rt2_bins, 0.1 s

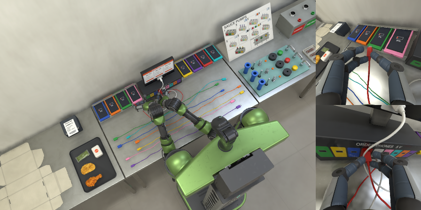R 691 29 822, 82 -25 -51, -9 -94 32, 11, tips 0 -15 146, 12 18 146, -12 10 143. L 645 238 924, 62 60 -50, 46 -80 -39, 9, tips 0 13 146, 12 -18 147, -12 -7 142. Base. Camera -217 350 2608, 42 -13 -90, -47 -88 -10

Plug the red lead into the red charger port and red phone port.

0 126 128 128 128 128 128 255 128 121 130 128 128 128 128 137 134 128 128 128 128 128 128 255 128 128 128 128 128 128 128 128 128 128 128 128
